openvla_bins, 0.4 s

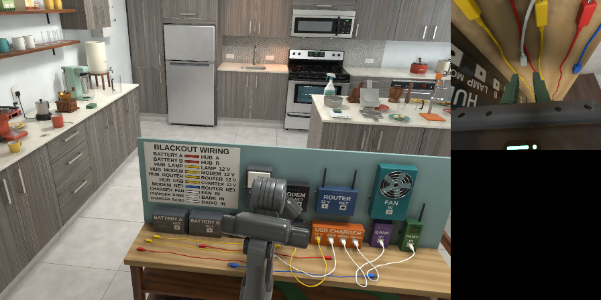R 125 385 1448, -60 66 46, -26 38 -89, 23. Base. Camera 983, 2 -92 -40

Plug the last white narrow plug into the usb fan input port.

125 132 130 128 128 128 53 128 128 128
